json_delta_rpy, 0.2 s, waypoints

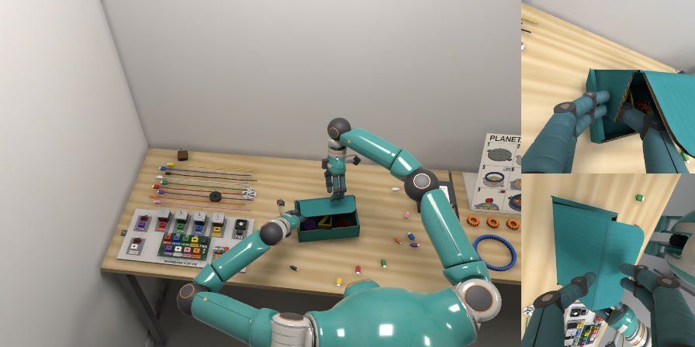R 527 -7 221, -32 9 -94, -94 -11 31, 33, tips 0 -26 145, 12 25 147, -12 25 147. L 533 108 113, 63 -51 -59, -33 -86 39, 0, tips 0 10 145, 12 -6 146, -12 -8 146. Base. Camera -353 339 1406, 65 -8 -76, -16 -99 -3

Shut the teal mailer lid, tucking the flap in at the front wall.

{"right": {"position": {"x": 3.9, "y": 11.2, "z": -9.8}, "rotation": {"roll": -1.9, "pitch": 3.1, "yaw": -4.1}, "thumb": {"thumb_x": 0.0, "thumb_y": -0.4, "thumb_z": 0.1}, "index": {"index_x": 0.0, "index_y": -0.1, "index_z": 0.1}, "middle": {"middle_x": 0.0, "middle_y": 0.4, "middle_z": 0.1}}, "left": {"position": {"x": 0.5, "y": -0.1, "z": -1.3}, "rotation": {"roll": -0.1, "pitch": 0.2, "yaw": -0.1}, "thumb": {"thumb_x": 0.0, "thumb_y": -14.7, "thumb_z": -7.7}, "index": {"index_x": 0.0, "index_y": 2.2, "index_z": -0.5}, "middle": {"middle_x": 0.0, "middle_y": 10.3, "middle_z": -4.2}}, "base": {"forward": 0.0, "left": 0.2, "turn_left": 0.0}}
